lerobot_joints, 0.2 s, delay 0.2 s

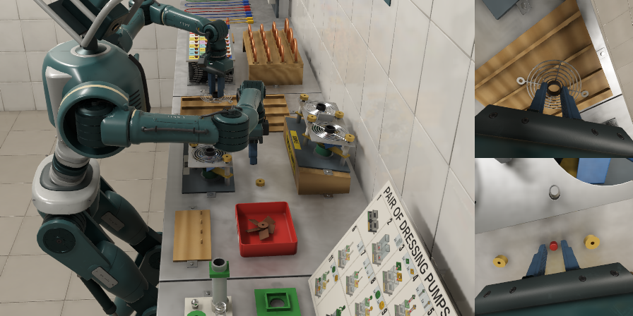R joints 87 11 -95 87 -93 85 -101, 453 11 22, 1 -2 -100, 5 100 -2, 28. L joints 114 74 -113 119 -84 88 -94, 375 329 92, -1 1 -100, -66 75 1, 27. Torso joints 353. Base. Camera 223 -1543 942, 10 86 -51, 99 -12 0
{"right_j1.pos": 87.4, "right_j2.pos": 11.2, "right_j3.pos": -95.4, "right_j4.pos": 86.8, "right_j5.pos": -93.2, "right_j6.pos": 84.7, "right_j7.pos": -101.0, "right_grip.pos": 26, "left_j1.pos": 114.1, "left_j2.pos": 73.8, "left_j3.pos": -113.1, "left_j4.pos": 119.4, "left_j5.pos": -84.2, "left_j6.pos": 87.7, "left_j7.pos": -94.4, "left_grip.pos": 24, "t1.pos": 353.5, "forward.pos": 0.0, "left.pos": 0.0, "turn_left.pos": 0.0}

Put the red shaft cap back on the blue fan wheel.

{"right_j1.pos": 86.9, "right_j2.pos": 11.2, "right_j3.pos": -95.8, "right_j4.pos": 86.8, "right_j5.pos": -93.6, "right_j6.pos": 84.2, "right_j7.pos": -100.9, "right_grip.pos": 26, "left_j1.pos": 114.1, "left_j2.pos": 73.8, "left_j3.pos": -113.1, "left_j4.pos": 119.4, "left_j5.pos": -84.2, "left_j6.pos": 87.7, "left_j7.pos": -94.4, "left_grip.pos": 0, "t1.pos": 353.5, "forward.pos": 0.0, "left.pos": 0.0, "turn_left.pos": 0.0}
